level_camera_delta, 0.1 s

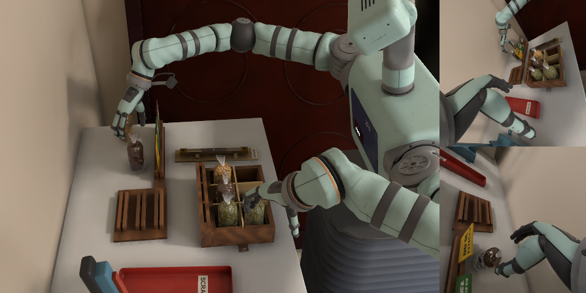R -232 786 990, 0 100 0, -64 0 -77, 58, tips 12 4 105, 17 75 106, 3 75 106. L 97 673 581, -1 100 0, 77 1 -64, 81, tips 13 10 103, 18 -89 104, 3 -89 106. Base. Camera 923, 0 65 76, 100 0 0

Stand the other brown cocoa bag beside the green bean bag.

R500510499t500501500i500500500m500500500 L500500500500500500500t500500500i500500500m500500500 B500500500
